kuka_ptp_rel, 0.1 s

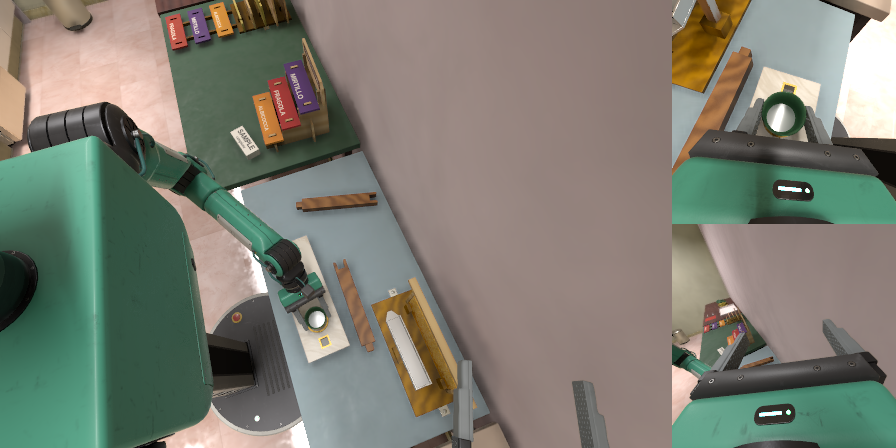R joints 15 64 -2 128 -63 37 -35, 507 -234 591, 48 88 -7, 88 -48 1, 110. L joints -3 31 -54 117 -147 49 -27, 288 -14 85, 13 -68 -72, -98 -19 0, 58. Torso joints 829. Camera 339 -165 984, 9 41 -91, 95 -32 -5

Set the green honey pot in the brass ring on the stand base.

L: PTP_REL {A1 0.02, A2 -0.09, A3 -0.04, A4 -0.20, A5 0.00, A6 -0.10, A7 -0.07}
L: GRIP(48.0)
